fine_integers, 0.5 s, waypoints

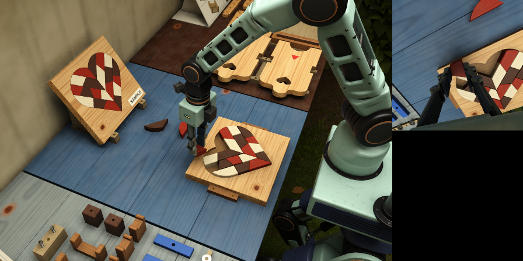R 445 58 890, 1 0 -100, -19 -98 0, 31. Base. Camera 138 769 1735, 28 -64 -71, -91 -41 1
44549,5831,89020,31241,-2972,108,3070,0,0,0

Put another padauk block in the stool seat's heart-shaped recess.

39371,7436,88808,29615,10397,6,2488,-9,12,1
